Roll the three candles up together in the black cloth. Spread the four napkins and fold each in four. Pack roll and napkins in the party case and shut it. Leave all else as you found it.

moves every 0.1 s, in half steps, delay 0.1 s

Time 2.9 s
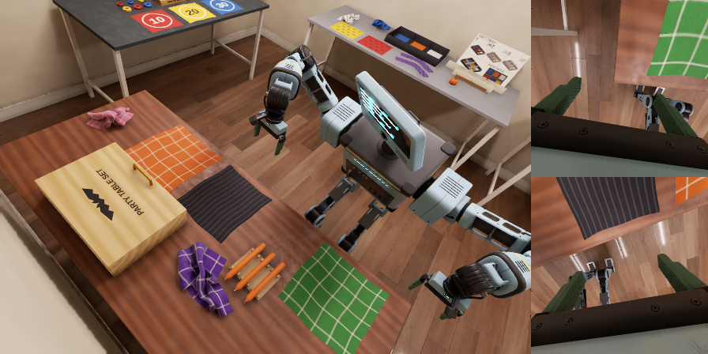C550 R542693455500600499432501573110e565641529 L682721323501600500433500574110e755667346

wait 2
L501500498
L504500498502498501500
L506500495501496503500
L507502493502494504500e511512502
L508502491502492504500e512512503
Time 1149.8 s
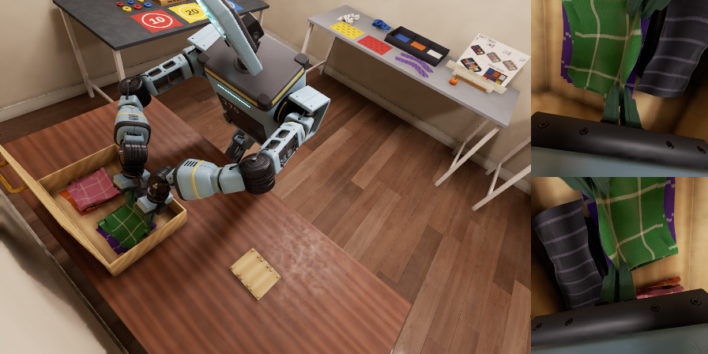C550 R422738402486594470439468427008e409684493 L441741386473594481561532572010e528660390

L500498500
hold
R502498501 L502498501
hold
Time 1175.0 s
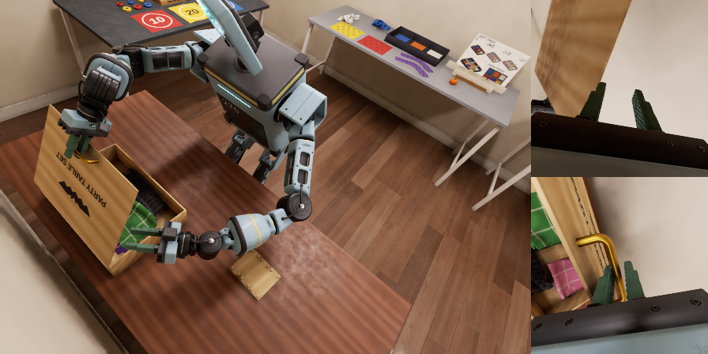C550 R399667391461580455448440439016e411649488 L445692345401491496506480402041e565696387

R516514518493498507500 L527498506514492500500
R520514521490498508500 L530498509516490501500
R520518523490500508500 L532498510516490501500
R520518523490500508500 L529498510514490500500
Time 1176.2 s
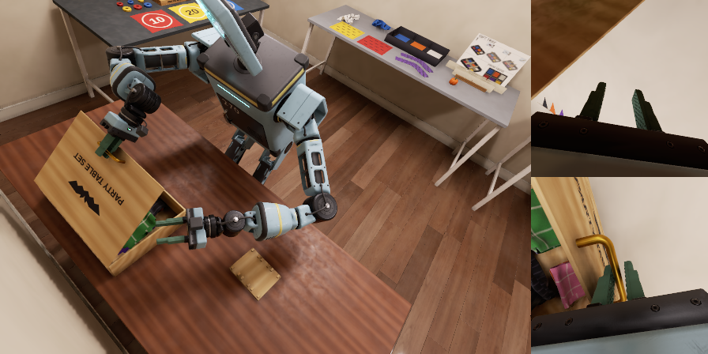C550 R411679405448559438462420455016e399660504 L463690350404495471528513405041e590695389

R516528518494500505500 L523502513514490500500
R516526518494500505500 L523496513514490500500
R516526518494500505500 L523498513514490500500
R515526517494500505500 L523498513514490500500
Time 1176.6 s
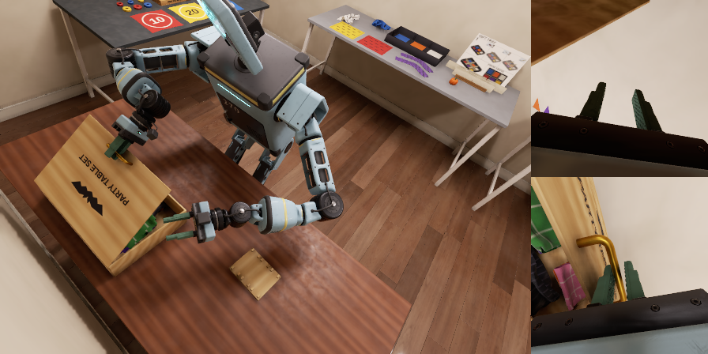C550 R414684409446555436465416458016e398664505 L467690353407498464534522409041e594694390

R515528517495498504500 L523498513514490500500
R513528516495498504500 L520496513514490500500
R513530516495500504500 L519498515514490500500e514502505
R512530515495500504500 L518500517514490500500e513504506
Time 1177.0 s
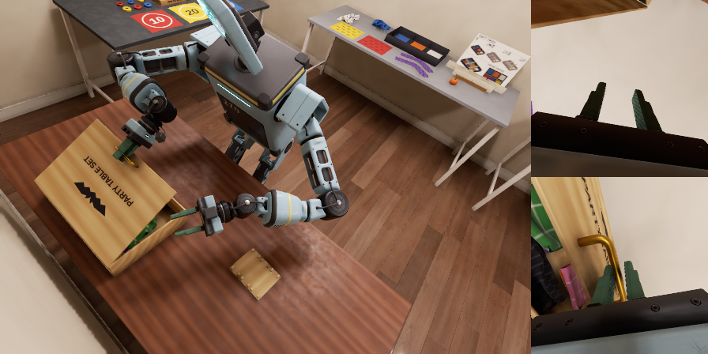C550 R417690412444550433468413462016e397668507 L472690356410502457541532415041e598693391

R512530515495500504500 L519500518516490501500e514500505
R512530515495500504500 L519496518516490501500e512496503
R512534515497500505500 L519498518517490500500e509498504
R509530511496500507500 L518496520514490500500e508498503
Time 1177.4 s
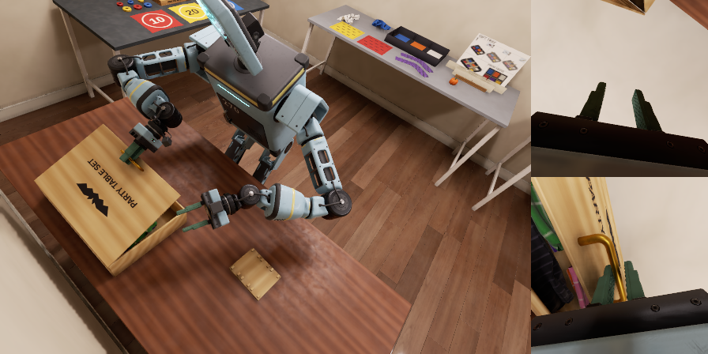C550 R420698416443545431471411466016e397674509 L477689360414508450548543424041e601693393

R509532511494500505500e502516501 L517498521514490500500
R509532511495500504500 L517498521517490500500
R509528508495500504500 L518496520517490500500
R509528508495500504500 L517498521516488501500
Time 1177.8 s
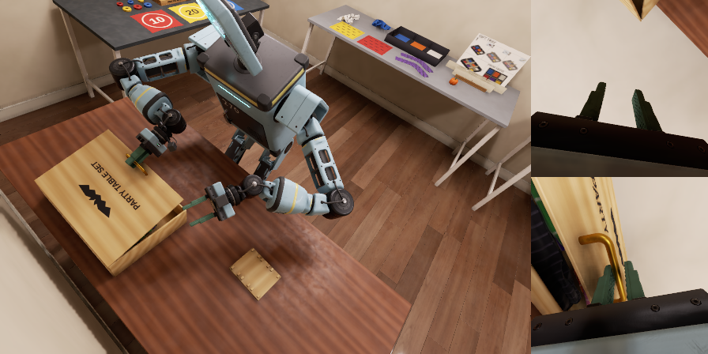C550 R422704418441540430474408469016e398678509 L481689364418515445554552434041e603692393

R507530507 L515498520516488501500
R505528506498500503500 L515498520516490501500
R505524506498500503500 L514498519514490500500
R504518505496500502500 L510500517513492499500
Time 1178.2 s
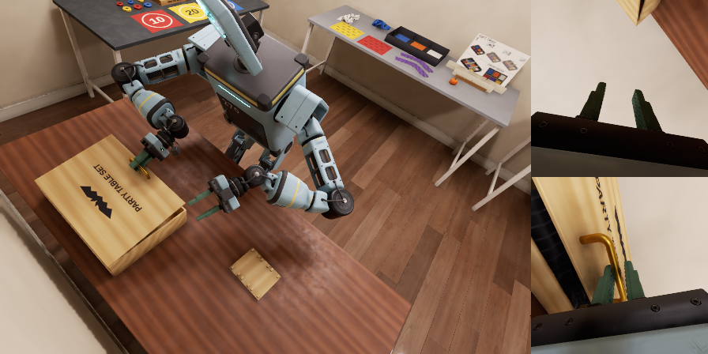C550 R424711420440536429477407472016e398683510 L485688369422521441558560445041e602693393

R502512504 L508498513507494500500
R501510503499500502500 L504498508504496501500
L502500504
R500500500
